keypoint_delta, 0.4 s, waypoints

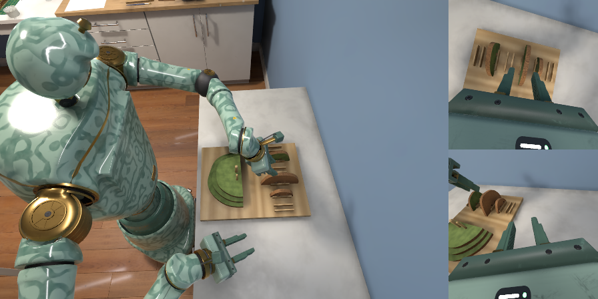R 30 707 111, 81 44 38, 45 -6 -89, 34. L 134 710 359, 53 85 2, 4 0 -100, 36. Base. Camera 855, -4 85 52, 100 4 0

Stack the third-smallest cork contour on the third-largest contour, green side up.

R508490489496510498493516496 L513512496496501496498502496
